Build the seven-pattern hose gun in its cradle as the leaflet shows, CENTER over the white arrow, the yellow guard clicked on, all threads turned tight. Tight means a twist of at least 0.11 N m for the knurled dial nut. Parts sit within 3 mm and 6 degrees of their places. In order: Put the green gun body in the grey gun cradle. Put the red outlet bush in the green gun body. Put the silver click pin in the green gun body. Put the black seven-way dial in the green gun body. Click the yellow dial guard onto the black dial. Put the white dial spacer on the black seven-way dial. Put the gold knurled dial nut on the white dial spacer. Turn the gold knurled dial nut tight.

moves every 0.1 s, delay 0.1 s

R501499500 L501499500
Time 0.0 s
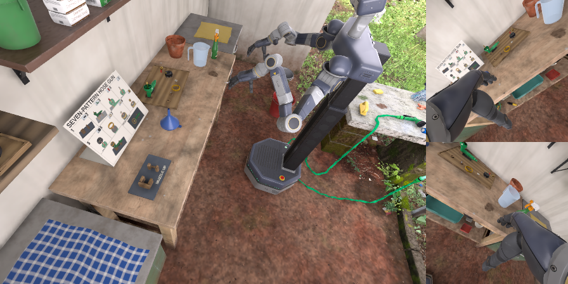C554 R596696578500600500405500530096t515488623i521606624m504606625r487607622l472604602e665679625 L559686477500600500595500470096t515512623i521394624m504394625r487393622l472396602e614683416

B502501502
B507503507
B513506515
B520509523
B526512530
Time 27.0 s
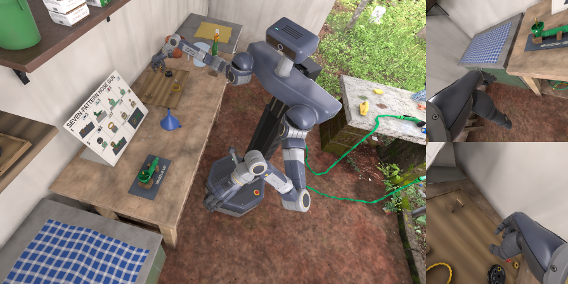C554 R431724553500600499401500487014t515526624i516567625m506544575r490540566l479539560e529699549 L528706328500600500586500551096t515512623i521394624m504394625r487393622l472396602e610703327

R498512552501497501500
R498512550501497501500
R499512542501498500500
R501515524
R501514509501499500500
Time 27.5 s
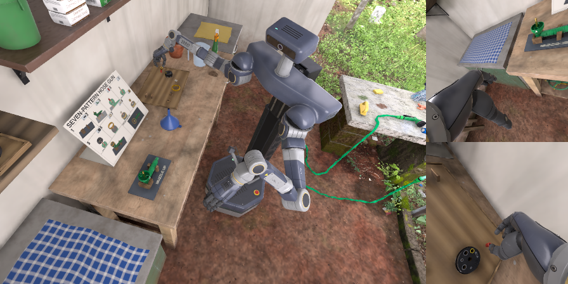C554 R429732578500600499402500482014t515526624i516567625m506544575r490540566l479539560e520691547 L528706328500600500586500551096t515512623i521394624m504394625r487393622l472396602e610704327

hold
R501500500
hold
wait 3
R502499498
hold
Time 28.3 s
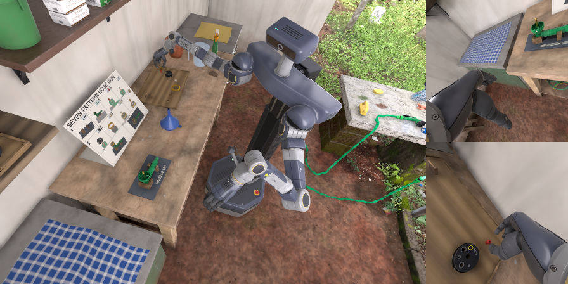C554 R428735580500600500402500482014t515526624i516567625m506544575r490540566l479539560e518691546 L528706328500600500586500551096t515512623i521394624m504394625r487393622l472396602e610704327

hold
hold
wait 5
R502507501
R502515502
R502517501
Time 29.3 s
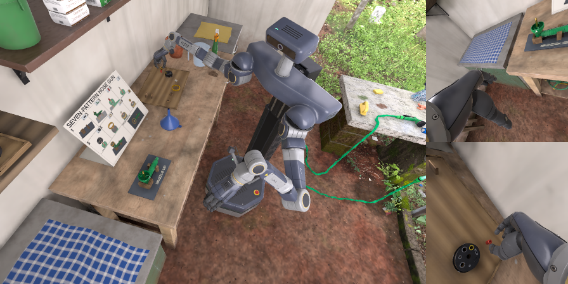C554 R429736579500600500402500482014t515526624i516567625m506544575r490540566l479539560e518692546 L528706328500600500586500551096t515512623i521394624m504394625r487393622l472396602e610703327

R501513500500500501500
R502507500
hold
hold
Rt500505500i499497500
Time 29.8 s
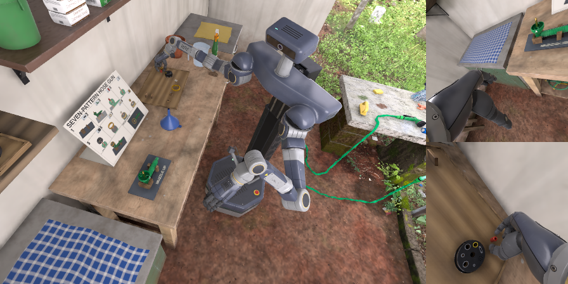C554 R429742580500600500402500482014t515526624i516567625m506544575r490540566l479539560e518694545 L528706328500600500586500551096t515512623i521394624m504394625r487393622l472396602e610704327

R501499499i499496500
Rt500505500i500496500
Rt500504500i501495500
Rt500504500i501495500
Rt500504500i500495500
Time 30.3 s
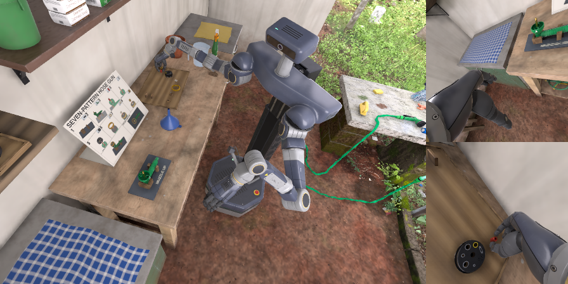C554 R429742580500600500402500482006t515532624i515563625m506544575r490540566l479539560e518694545 L528706328500600500586500551096t515512623i521394624m504394625r487393622l472396602e610704327

Rt500504500i500495500
Rt500501500i500498500
Rt501504498i501496498m500500499r500500499l500500499
R501499500t501509497i502492497m500500497r500500497l500500497
Rt501510497i502491497l501500497
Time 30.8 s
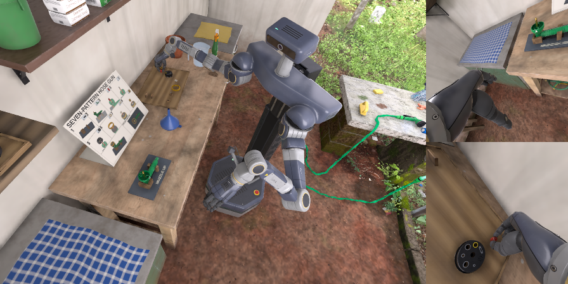C554 R429742580500600500402500482001t515535625i516558626m506544574r490540566l479539560e518694545 L528706328500600500586500551096t515512623i521394624m504394625r487393622l472396602e610704327

Ri501491497m500500497r500500497
Rm500500497r500500497l501501497
Rm500500497r500500497
Rm500500497r500500497l500500498
R501497500m500500497r500501497l500500498
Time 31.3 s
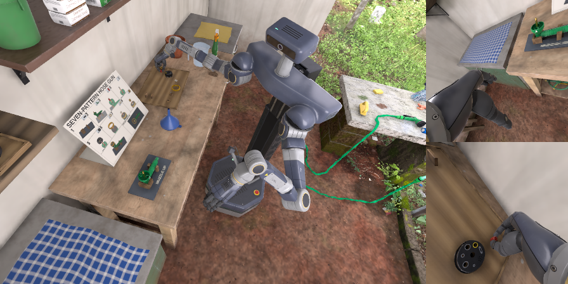C554 R429742580500600500402500482000t515536624i516558625m506544570r490540561l479540555e518694545 L528706328500600500586500551096t515512623i521394624m504394625r487393622l472396602e610704327

R502487499e502493505
R502477496m500500497r500501498l500501498
R502474485500498500500
R503477471500496500500m500500497r500501498
R503482458500494500500
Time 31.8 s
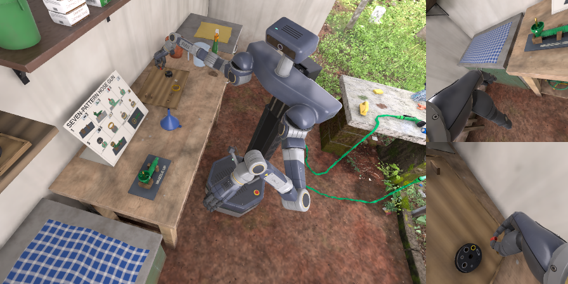C554 R429735577500600500402500480000t515536624i516558625m506544565r490541557l478541552e520692547 L528706328500600500586500551096t515512623i521394624m504394625r487393622l472396602e610703327

R504485451499493500500m500501498r499501499l500501499
R504485448499493500500e511510500
R504485447500493500500e507507500
R504486447500493500500e503506499
R504486447499493499500e498503498
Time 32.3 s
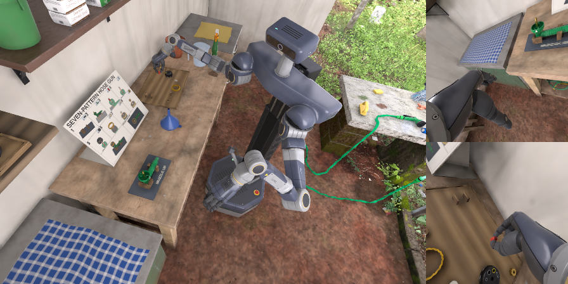C554 R431726551499600501405500468001t515536624i516558625m507545563r490542556l478542551e527699548 L528706328500600500586500551096t515512623i521394624m504394625r487393622l472396602e610703327

R503485447499493499500e495502497
R503485447499492500500e493501496
R504486447499492500500e491500496
R504486447499493500500e488498496
R503485447500493500500
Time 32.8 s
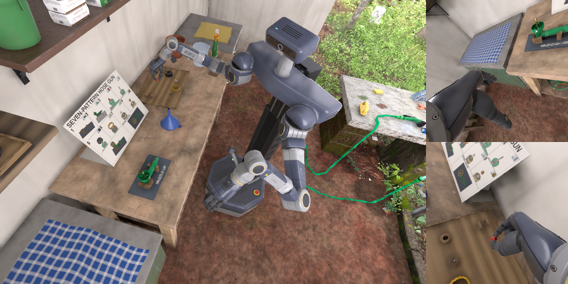C554 R434718518500600500411500454001t515536624i516558625m507545563r490542556l478542551e524700546 L528707328500600500586500551096t515512623i521394624m504394625r487393622l472396602e610704327

R504485448500493500500
R504486448499493500500
R503485448499493500500e478491491
R503485448500493500500e476488490
R504486448500493500500e474489487
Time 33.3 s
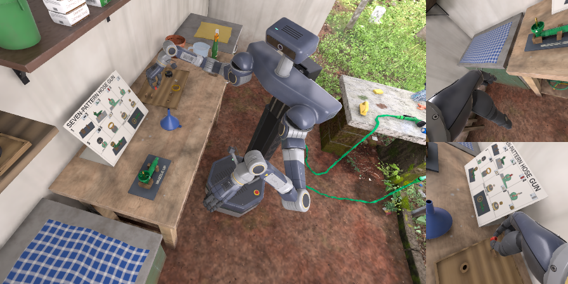C554 R437710492500600500417500444001t515536624i516558625m507545563r490542556l478542551e515697542 L528706328500600500586500551096t515512623i521394624m504394625r487393622l472396602e610703327

R504487447500492500500e473490484
R504488447499492500500e473490482
R504492447499493500500e474491480
R504496447500493500500e474493476
R503498446500493501500e475493474
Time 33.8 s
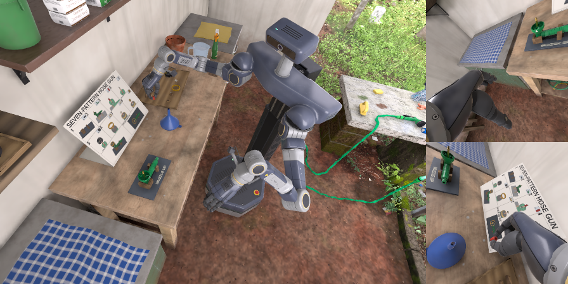C554 R439704462500600500426500433001t515536624i516558625m507545563r490542556l478542551e501691533 L528707328500600500586500551096t515512623i521394624m504394625r487393622l472396602e610704327

R503500446499493500500e476493472
R504501447499493500500
R504500447500493501500
R504501446500493501500
R504501446500493500500e482492463
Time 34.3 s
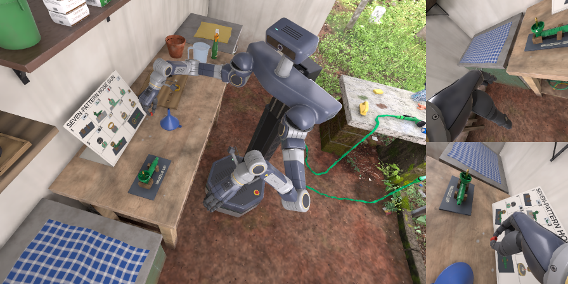C554 R442704432500600500436500423001t515536624i516558625m507545563r490542556l478542551e489687516 L528707328500600500586500551096t515512623i521394624m504394625r487393622l472396602e610704327

R503501447499493500500e484490462
R503501447499493501500
R504501447500493501500
R504501446500493500500
R504501446499493500500e495491454
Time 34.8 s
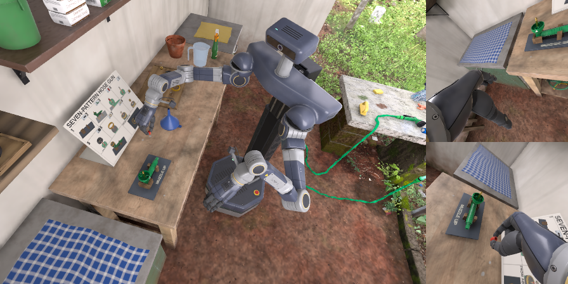C554 R445706402500600501447501415001t515536624i516558625m507545563r490542556l478542551e481683493 L528707328500600500586500551096t515512623i521394624m504394625r487393622l472396602e610704327

R504501447499493501500e498489454
R503500447499493501500
R503501447499493501500
R504501448499493501500
R503502452499494501500
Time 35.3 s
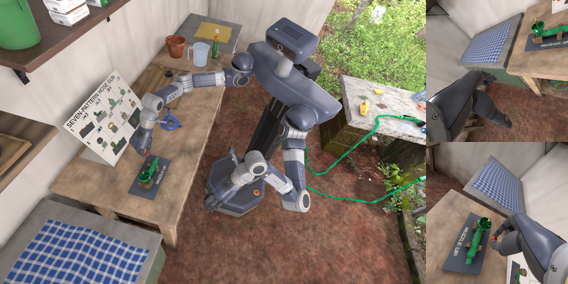C554 R447707371500600501460501409001t515536624i516558625m507545563r490542556l478542551e482678466 L528707328500600500586500551096t515512623i521394624m504394625r487393622l472396602e611704327

R502510465499496500500
R501519481500497500500
R500522494
R500519500499500501500
R500511502
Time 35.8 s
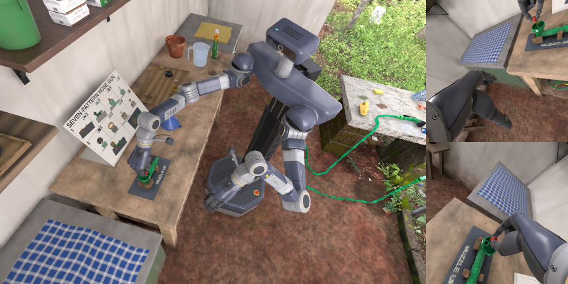C554 R449714354500600501467501406001t515536624i516558625m507545563r490542556l478542551e489677448 L528707327500600500586500551096t515512623i521394624m504394625r487393622l472396602e611704327

hold
hold
hold
R501500502
R501500503
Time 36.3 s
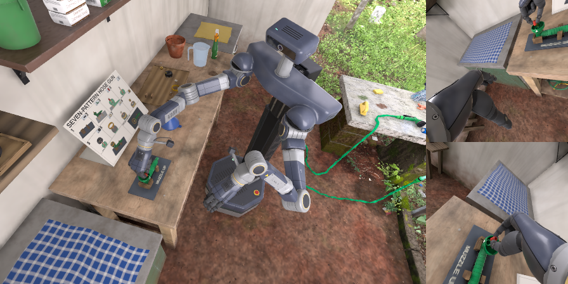C554 R449717354500600500467500406001t515536624i516558625m507545563r490542556l478542551e489679449 L528707327500600500586500551096t515512623i521394624m504394625r487393622l472396602e611704327

R501500505
R501500504
hold
hold
hold
hold
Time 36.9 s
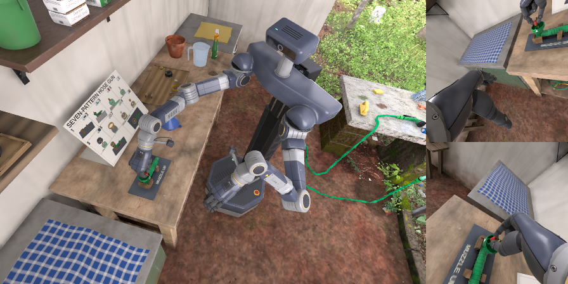C554 R449717355500600500467500406001t515536624i516558625m507545563r490542556l478542551e489679449 L528707327500600500586500551096t515512623i521394624m504394625r487393622l472396602e611704327

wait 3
R501500502
R501504503e499499500
R501509503
R500508503
R500505502
R501503502
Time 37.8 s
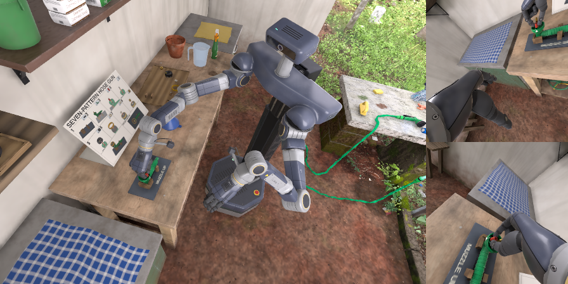C554 R449720355500600500467500406001t515536624i516558625m507545563r490542556l478542551e488680450 L528707327500600500586500551096t515512623i521394624m504394625r487393622l472396602e611704327

R502503501
R501502502
R501502502
hold
hold
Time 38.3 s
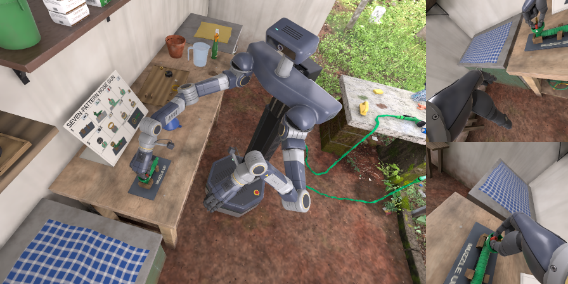C554 R449722355500600500467500406001t515536624i516558625m507545563r490542556l478542551e489681451 L528707327500600500586500551096t515512623i521394624m504394625r487393622l472396602e611704327

hold
hold
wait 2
R501498501
hold
hold
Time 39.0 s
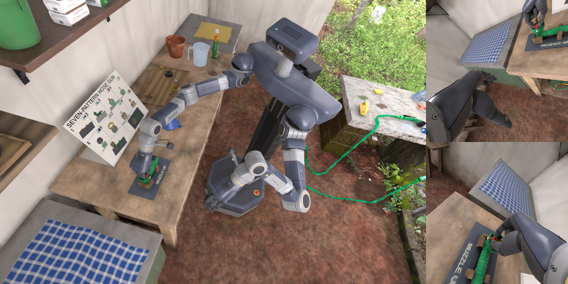C554 R449722355500600500467500406001t515536624i516558625m507545563r490542556l478542551e489681450 L528707327500600500586500551096t515512623i521394624m504394625r487393622l472396602e611704327

hold
R501500502
R501501502t500507498i501493498r500501500
Rt500502499i500498499
Rt500499500i500501500r500499500
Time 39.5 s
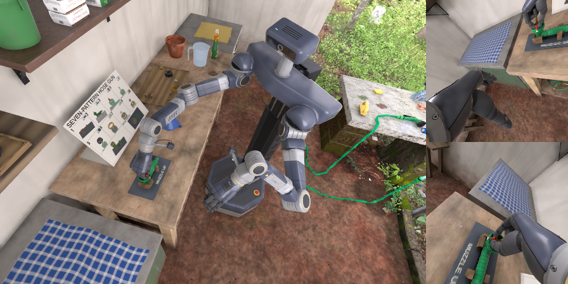C554 R449722355500600500467500406001t515536624i516558625m507545563r490542556l478542551e489681451 L528707327500600500586500551096t515512623i521394624m504394625r487393622l472396602e611704327

Rt500498500i500502500r500499500
Rt500497500i499503500
Rt500496500i499503500
hold
Ri500501500
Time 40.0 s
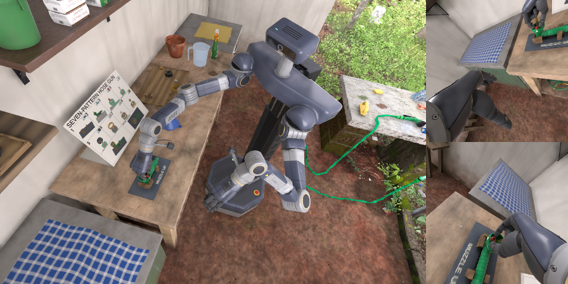C554 R449722355500600500467500406007t515532624i515562625m507545563r490542556l478542551e489681451 L528707327500600500586500551096t515512623i521394624m504394625r487393622l472396602e611704327

R501498502i500501500m500500502r500499502l500499501
R501491502t500499500m500497504r500499506l501497503
R501482502i500501500m500499504l501498505
R501473502m500499507
R501467501r500500502l500500502
R501472501m500500505r500500502l500500502
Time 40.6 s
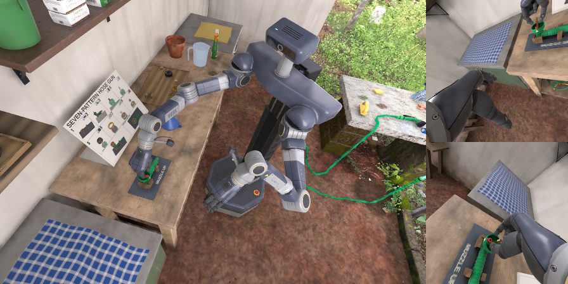C554 R449715355500600500467500406009t515530624i515564625m507543568r490541562l479539556e488678450 L528707327500600500586500551096t515512623i521394624m504394625r487393622l472396602e611704327

R501481502r500500502
R500491502m500500502r500500502l501500502
Rr500500502
Rl500500502
hold
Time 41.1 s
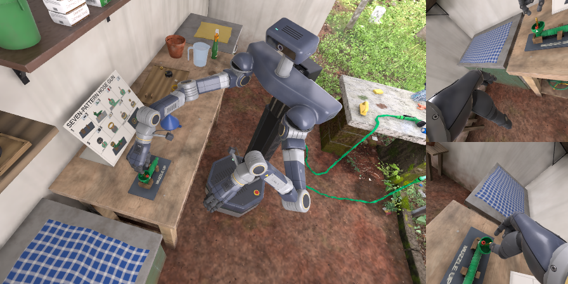C554 R449707355500600500467500406008t515530624i515564625m507543573r490541566l479539559e489673449 L528707327500600500586500551096t515512623i521394624m504394625r487393622l472396602e611704327

Rl500500501
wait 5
Rt500496501i499505501
Rt500484502i499518502
Rt500470502i499531501
Rt500466498i500532497
Rt500475496i501522496
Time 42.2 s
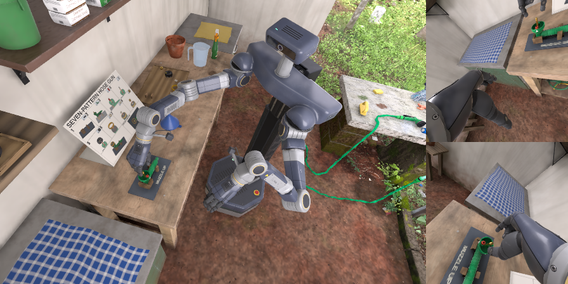C554 R449707355500600500467500406035t515513627i514584628m507543574r490541566l478539560e489674449 L528707327500600500586500551096t515512623i521394624m504394625r487393622l472396602e611704327

hold
hold
hold
hold
R502498514t501504501i500498500
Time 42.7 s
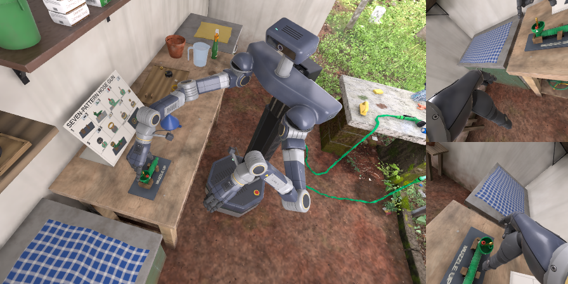C554 R449707355500600500467500406070t515488623i515605624m507543574r490541566l478539560e489674449 L528707327500600500586500551096t515512623i521394624m504394625r487393622l472396602e611704327

R503498527t501515501i500490501e488506529
R502499541t500515499i500488501
R504498551t500513494i500490498
R504497555t500511488i500489490
R504497555t501511485i501487482
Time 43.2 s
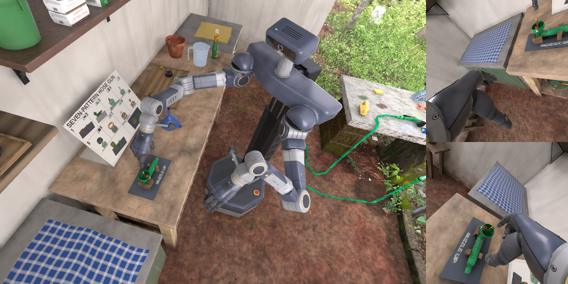C554 R449706371499600500466500406047t515505622i515591625m507543574r490541566l478539560e482678467 L528707328500600500586500551096t515512623i521394624m504394625r487393622l472396602e611704327

R504497555t501512488i501490485e500510549
R504497555t501512494i501491493e503508547
R504498555t501509498i501490499e506509543
R504498555t500504500i500499500e510511543
R504497555t500501499i500499499m500500499r500500499l500500499e512510540
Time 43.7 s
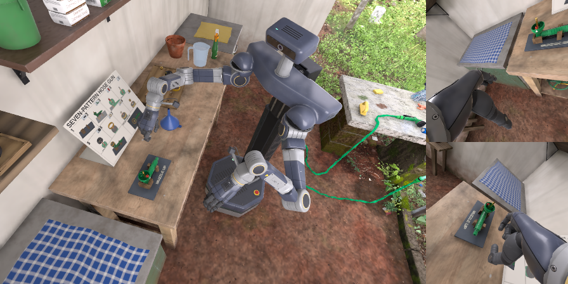C554 R450705404499600500466499406017t517524606i517570608m507543574r490541566l478539560e483686499 L528707328500600500586500551096t515512623i521394624m504394625r487393622l472396602e611704327

R504497555t500501500i501495500m500500501r500499500l501500500e515511538
R504497555i500495500e517510536
R504498555t500503500i500495500r500500501e519508535
R504498554i500498500e520507533
R504498554t500499500e522507531
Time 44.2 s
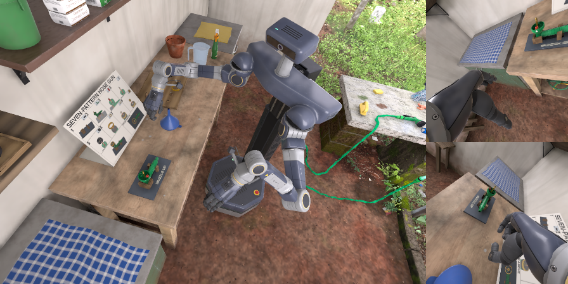C554 R451704432499600500466499406014t517526606i517567608m507543574r490540566l479539559e490691516 L528706328500600500586500551096t515512623i521394624m504394625r487393622l472396602e611703327

R504499554t500501499i500497499m500501498r500500498l500500499
R504499554t500499500i500499500m499501500r500500499l499500500
R504499554t500502499i500497499m500500499l500500499
R504500554t501501501i500501501m500500501r500500501l500500501
R504504552e524504519
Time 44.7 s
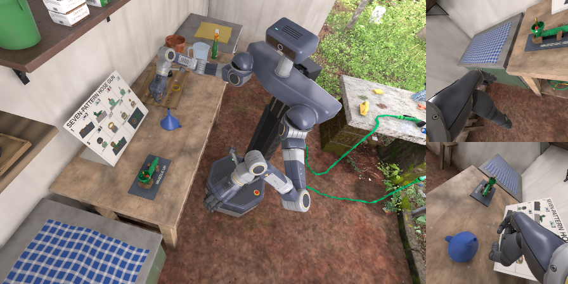C554 R451704462499600500466499406011t517527606i518564607m506544574r490540565l478539559e503696532 L528706328500600500586500551096t515512623i521394624m504394625r487393622l472396602e610704327

R504509551e524505517
R504516549e524509513
R504521547e523512509
R504526545e523513507
R504529544e522512505
